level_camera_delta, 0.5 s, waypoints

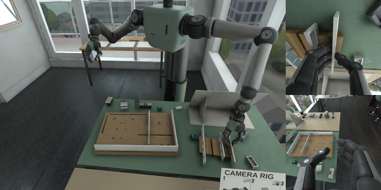R -343 450 1032, 4 53 -85, -100 0 -4, 19, tips 0 -19 145, 23 18 147, 0 18 147, -23 17 147. L 486 812 615, -13 94 -31, 96 5 -26, 0, tips 0 10 144, 23 -8 146, 0 -8 147, -23 -8 146. Base. Camera 868, -2 59 81, 100 3 0

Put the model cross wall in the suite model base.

R500500500t500500500i500500500m500500500r500500500 L478429505502507501500t500473483i500515492m500516492r500515493 B500500500
